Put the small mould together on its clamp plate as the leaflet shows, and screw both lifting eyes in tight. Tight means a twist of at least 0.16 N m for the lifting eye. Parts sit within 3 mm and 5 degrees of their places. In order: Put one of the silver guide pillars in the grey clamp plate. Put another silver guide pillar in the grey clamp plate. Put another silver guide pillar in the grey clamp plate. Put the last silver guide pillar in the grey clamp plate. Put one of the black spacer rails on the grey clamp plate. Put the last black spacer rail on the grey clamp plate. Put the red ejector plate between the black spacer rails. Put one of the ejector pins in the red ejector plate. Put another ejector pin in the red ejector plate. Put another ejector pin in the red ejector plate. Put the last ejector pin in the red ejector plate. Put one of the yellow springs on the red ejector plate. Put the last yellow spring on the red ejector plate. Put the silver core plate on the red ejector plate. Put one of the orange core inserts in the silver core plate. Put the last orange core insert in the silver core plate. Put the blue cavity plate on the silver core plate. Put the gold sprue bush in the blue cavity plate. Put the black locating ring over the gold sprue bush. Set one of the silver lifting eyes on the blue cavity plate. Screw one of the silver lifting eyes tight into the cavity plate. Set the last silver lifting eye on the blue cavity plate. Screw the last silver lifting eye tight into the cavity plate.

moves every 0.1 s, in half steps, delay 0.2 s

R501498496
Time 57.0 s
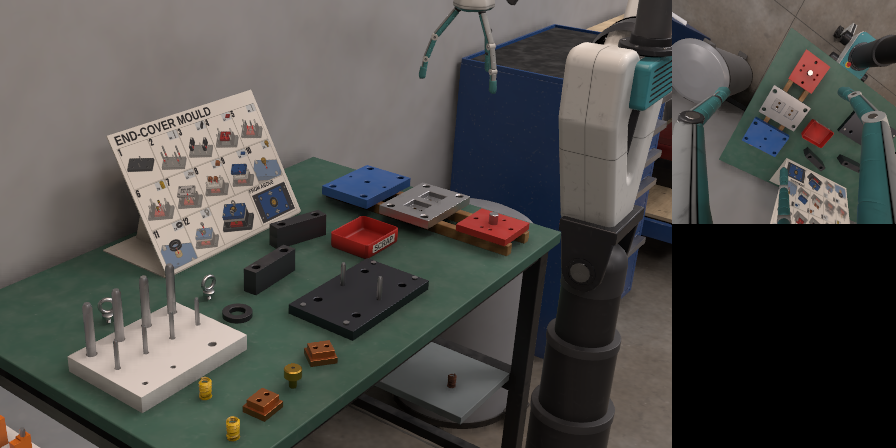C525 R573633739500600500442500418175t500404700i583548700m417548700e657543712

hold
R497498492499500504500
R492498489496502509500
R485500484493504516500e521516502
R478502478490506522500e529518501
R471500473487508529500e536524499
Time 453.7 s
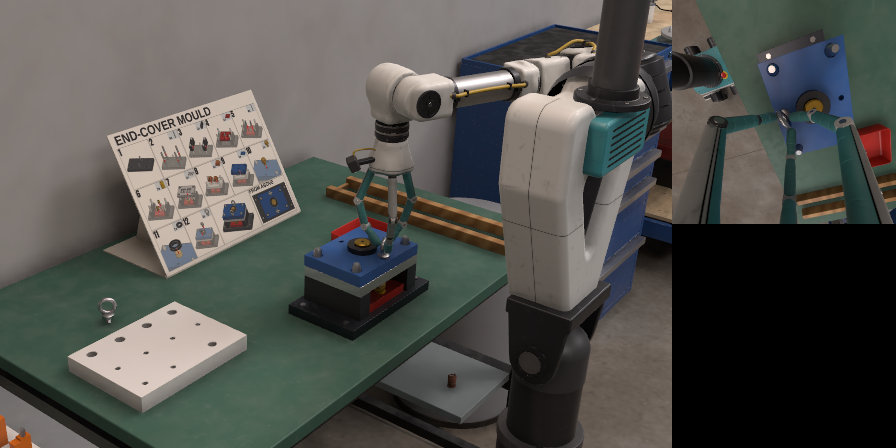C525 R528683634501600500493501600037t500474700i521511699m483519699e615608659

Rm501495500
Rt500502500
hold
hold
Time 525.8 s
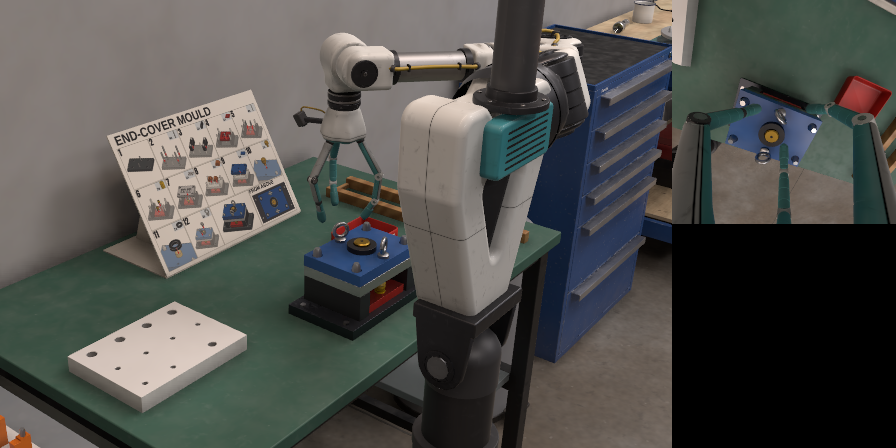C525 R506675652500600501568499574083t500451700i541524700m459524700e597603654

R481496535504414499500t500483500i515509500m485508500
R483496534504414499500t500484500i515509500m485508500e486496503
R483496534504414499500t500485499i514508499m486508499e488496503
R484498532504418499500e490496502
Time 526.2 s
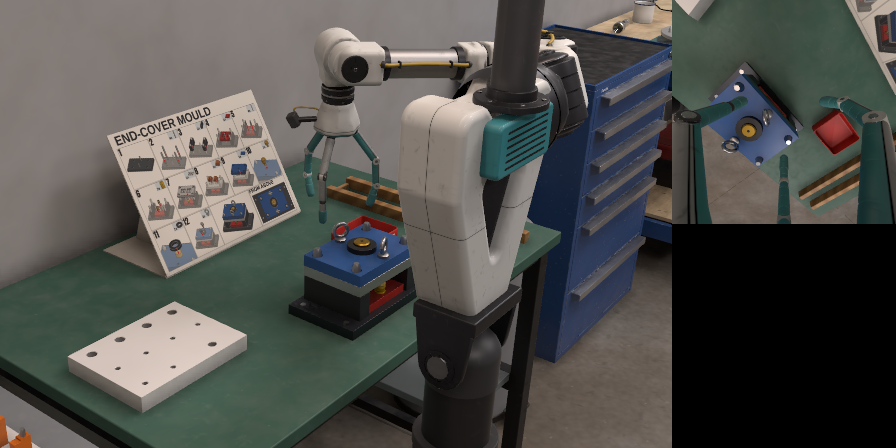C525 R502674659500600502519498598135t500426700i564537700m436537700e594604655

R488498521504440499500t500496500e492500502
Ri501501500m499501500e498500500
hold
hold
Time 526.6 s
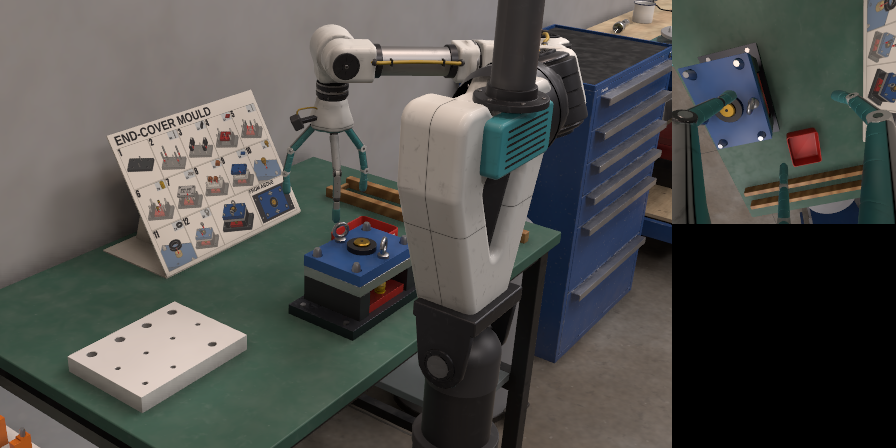C525 R500674664499600504477496597160t500414699i575543699m425543699e592603655

R502498498
hold
R500508500
R500526502
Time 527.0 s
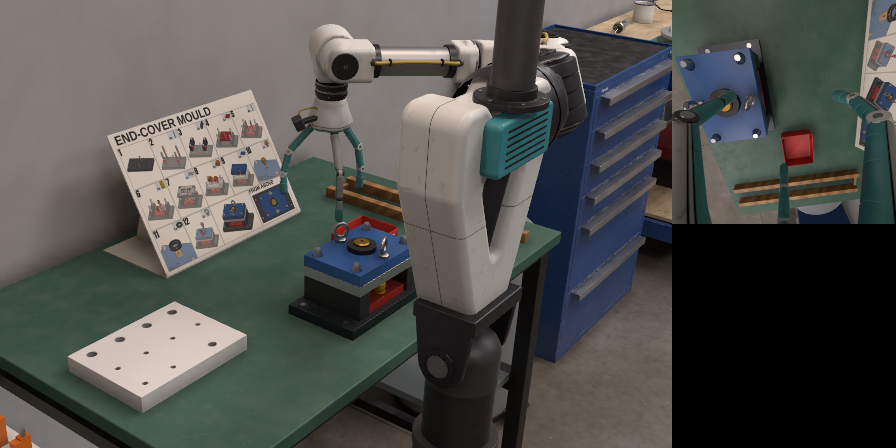C525 R500674665499600504474495597160t500414700i575543699m425543699e592603655

R499542504
R498546509
R498536509
hold
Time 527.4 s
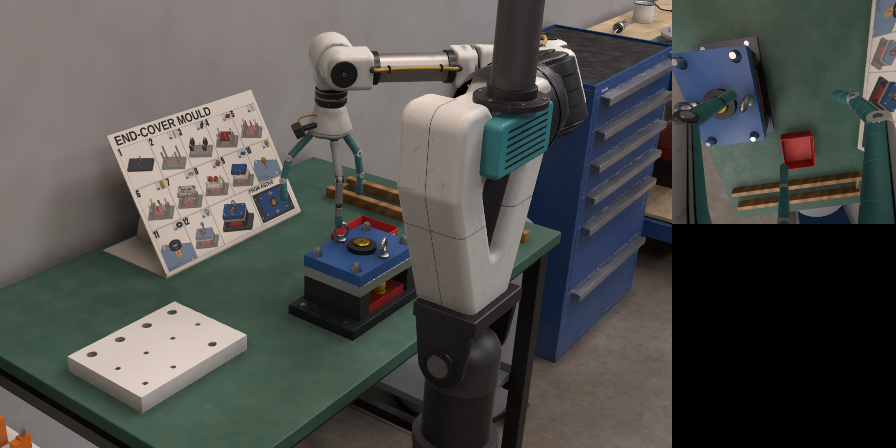C525 R500679666499600504474496597160t500414700i575543699m425543699e592604655

hold
hold
hold
R498498502
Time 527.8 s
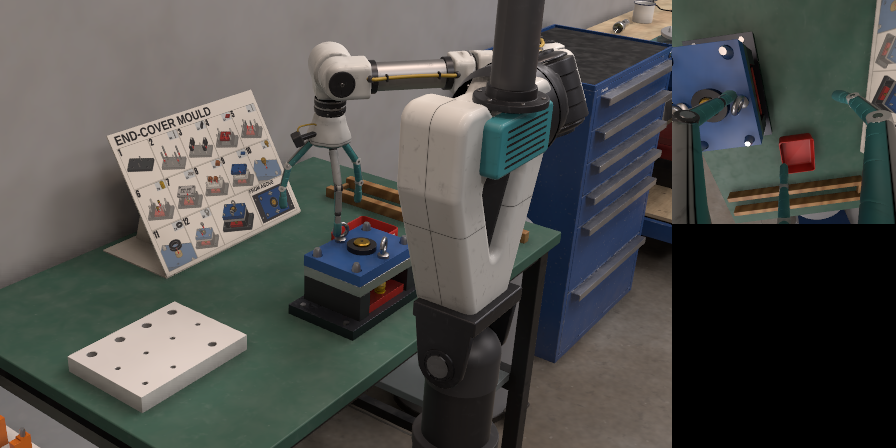C525 R499682667499600504474496597160t500414700i575543699m425543699e592606655

R497498507
R494498510
R494496511
R495496513
R495496513
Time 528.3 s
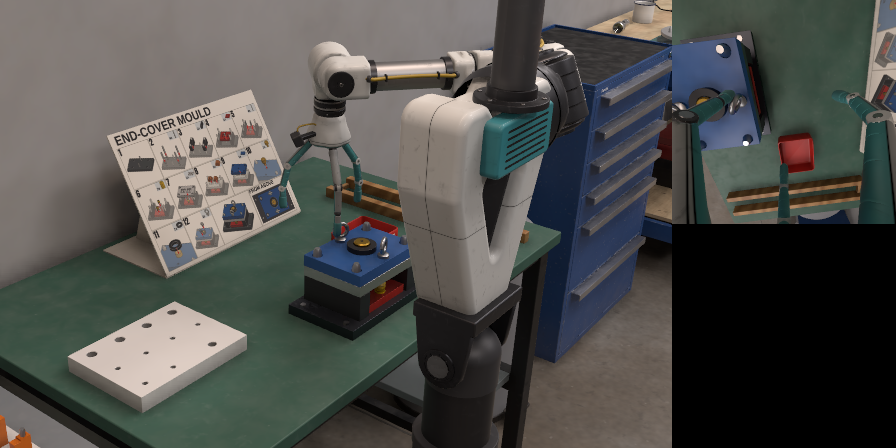C525 R499682668499600504474496597162t500411699i575543699m425543699e591606655

R493496516t500507502
R494496518t500510503
R492496520t500513503
R492494520t500516504
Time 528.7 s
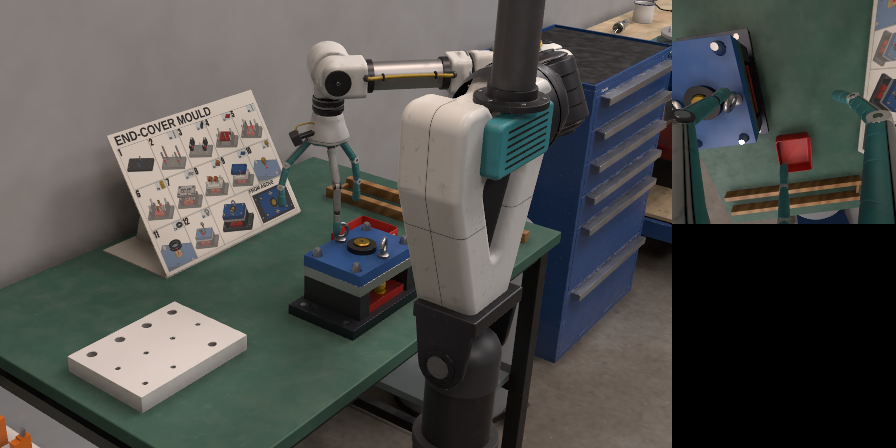C525 R498683670499600504474496596167t500404697i575543699m425543699e590606655

R494494518t500520505
Rt500524506
Rt500527507
Rt500530507
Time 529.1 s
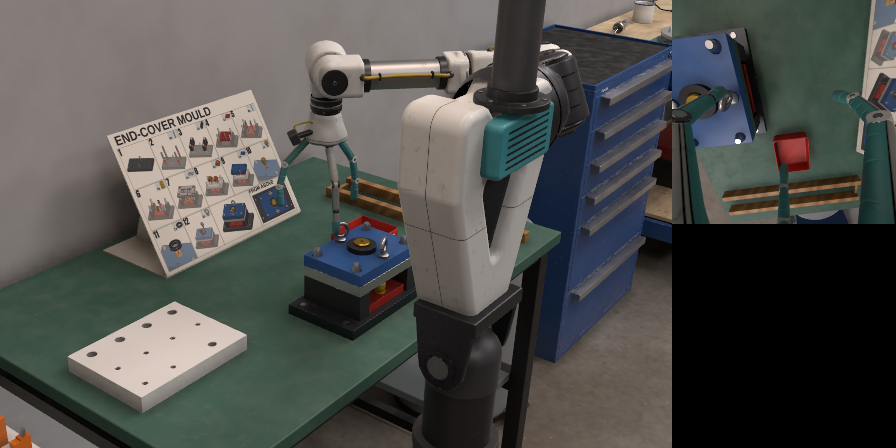C525 R498683671499600504474496596169t500400695i575543699m425543699e589607655

Rt500532508
Rt500534508
hold
R502492502
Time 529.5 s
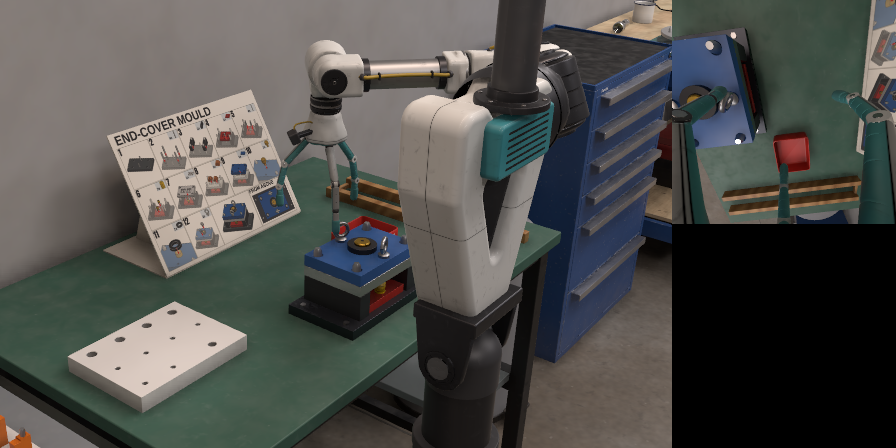C525 R498683671499600503474496596168t500402696i575543699m425543699e589607655

R510486479
R514466468
R511438473
R505428487
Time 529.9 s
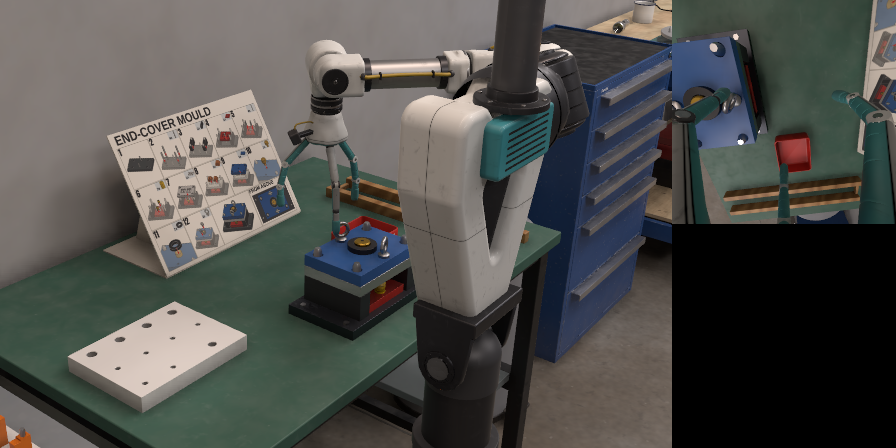C525 R499682668499600504474496596161t500412699i575543699m425543699e591606655

R503446495t500513501
R503474493t500489498
Rt500481497
Rt500483497
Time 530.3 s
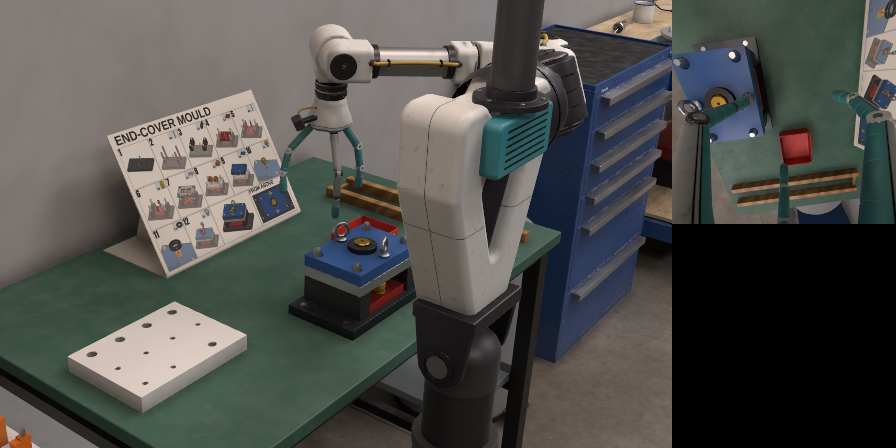C525 R500673667498600505474495597147t500434703i575543699m425543700e592604655

hold
hold
hold
R508498472498474498500e514490499
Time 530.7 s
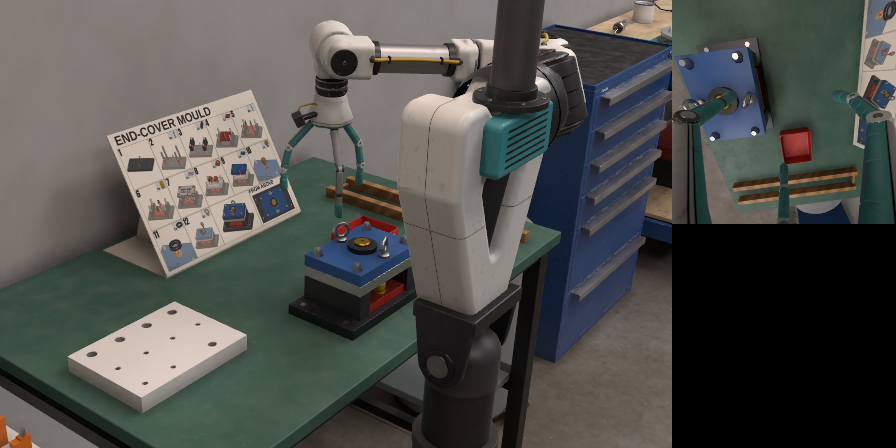C525 R500672666499600504474495597160t500414700i575543699m425543700e592603655

R519498445496450499500
R532500411493430497500
R541500389493424497500
R547502377493422497500
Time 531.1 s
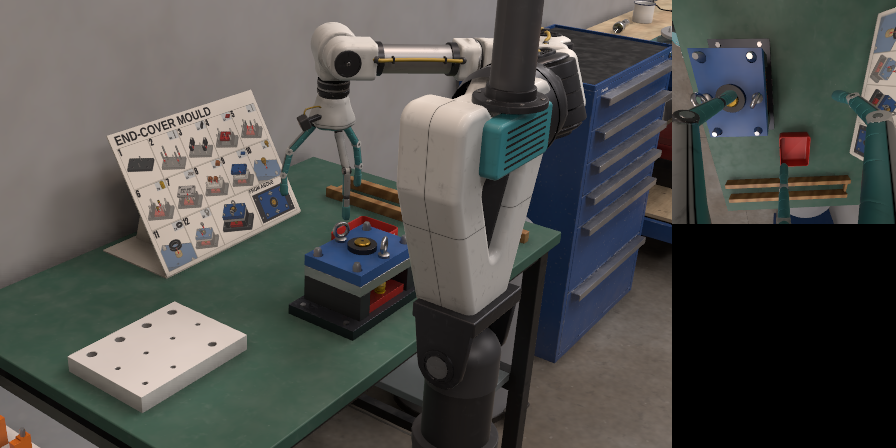C525 R502673659499600502454497589160t500414700i575543699m425543700e595602655

R545502380491422498500
R537502398491422498500
R528500420490426500500
R516500451492446500500
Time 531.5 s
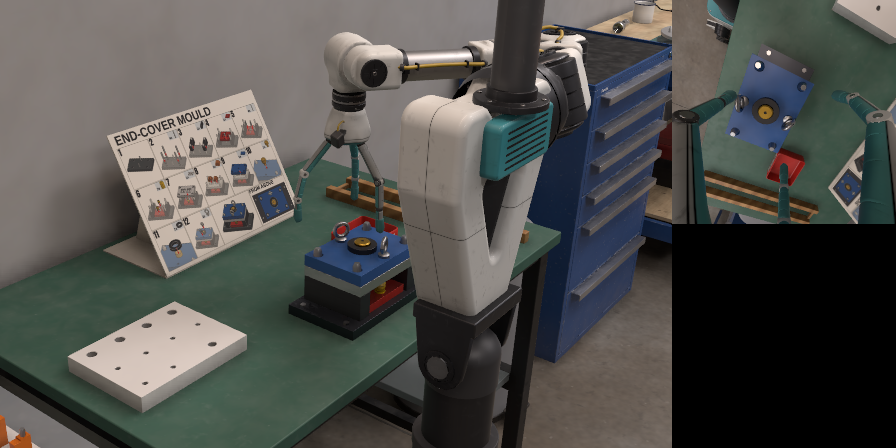C525 R509673640500600498420501560160t500414700i575543699m425543700e600601654

R509498476
hold
R501498496
hold
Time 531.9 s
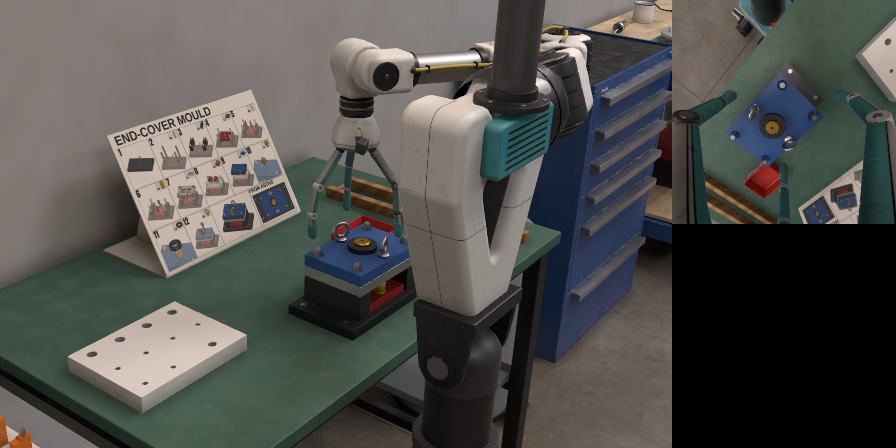C525 R512673634500600495408502539160t500414700i575543699m425543700e601601653

hold
R492518493
R487536488
R488548484
R494544483
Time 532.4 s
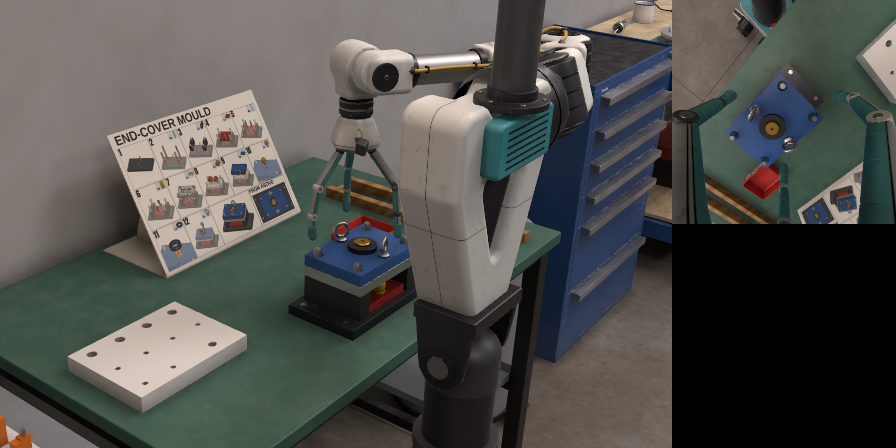C525 R511676634501600495408503539160t500414700i575543699m425543700e600602653

R499530486
hold
hold
hold
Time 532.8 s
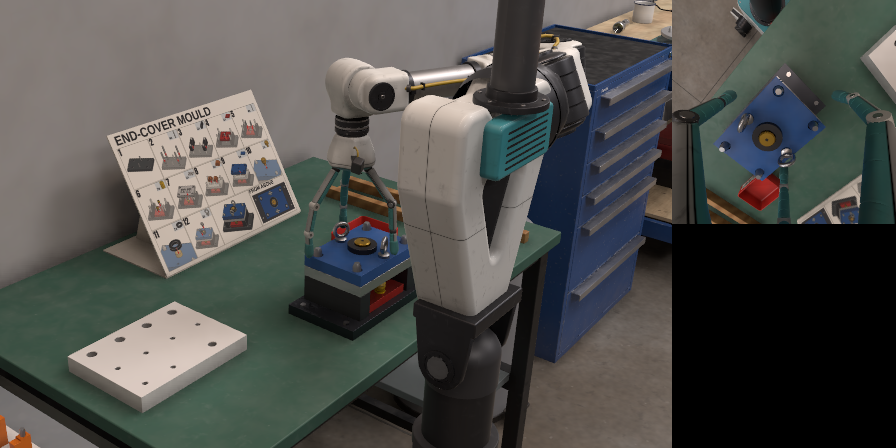C525 R510682632501600494408503539160t500414700i575543699m425543700e599605653

hold
R502496491
R501496487
R502498483
R502498481
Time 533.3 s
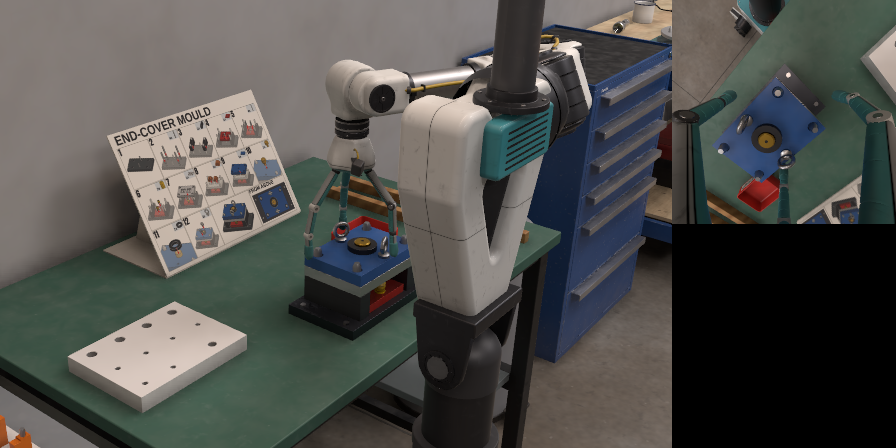C525 R510682631501600495408503539160t500414700i575543699m424544699e599605653

R504498479
R503498477m504497501
Rm507495502
Rm510493503
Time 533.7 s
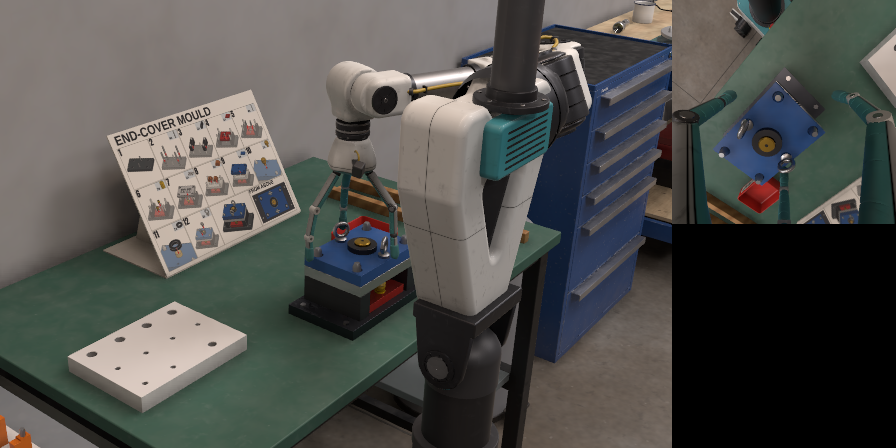C525 R510682629500600495408503539165t500414700i575543699m418548697e599605653

R502496489m512492504
Rm514491504
Rm515490505
Rm517489505
R500492500m518488505
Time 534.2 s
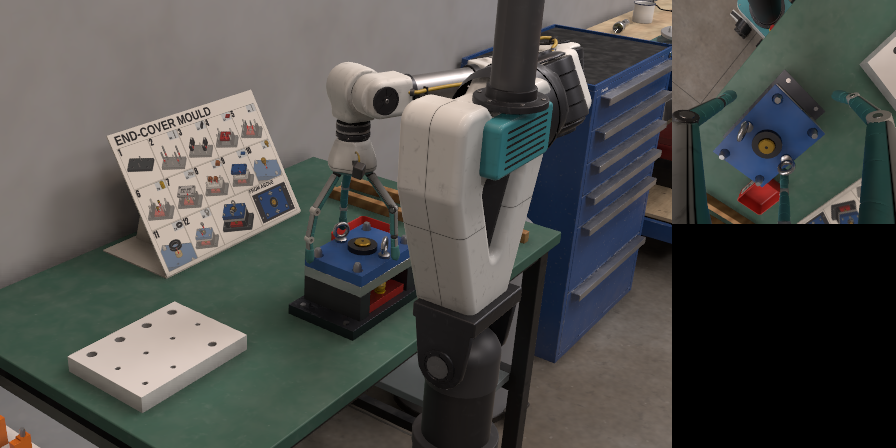C525 R511682628501600494408503539165t500414700i575543699m418548697e599606653

R497482515m518487505
R497462523m518487505e508478500
R498438519m516488504e513470501
R500434510
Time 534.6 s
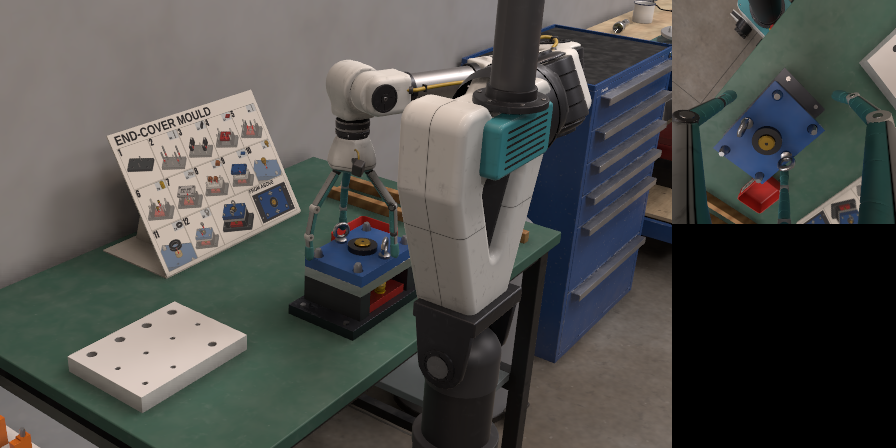C525 R510680631501600494408503539158t500414700i575543699m428543700e599605653

R502452502502500500500m507494501
Rm492505498
Rm488509497
Rm489508498
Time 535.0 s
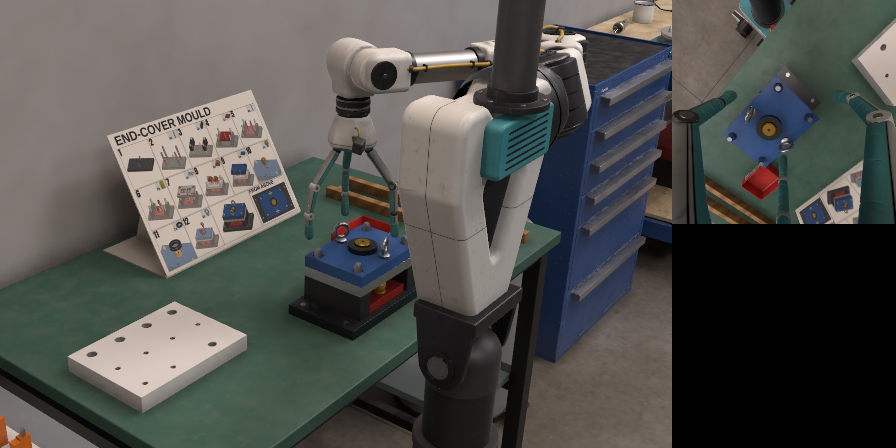C525 R510672632500600495408502539149t500414700i575543699m438534702e599601654

hold
R498498502500496500500
R493500524502470502500
R485500554505442503500
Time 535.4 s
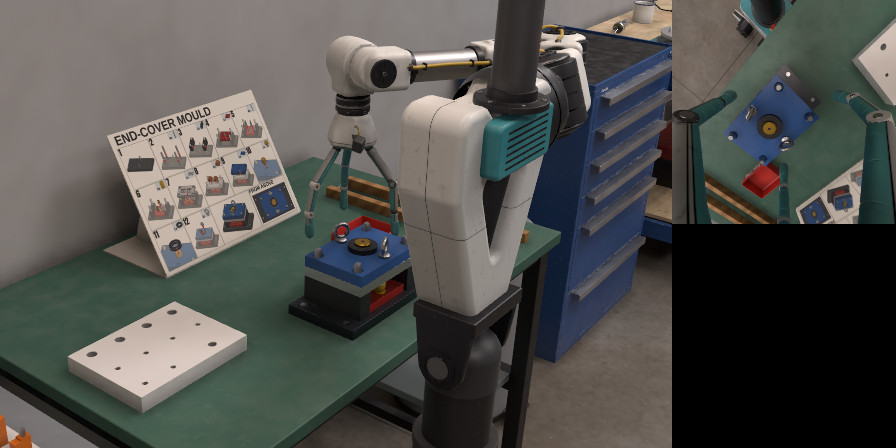C525 R510672633501600495408503539160t500414700i575543699m425543700e599601654

R479502584507422503500
R474502606509414502500
R472502615509410502500
R472502615509408502500
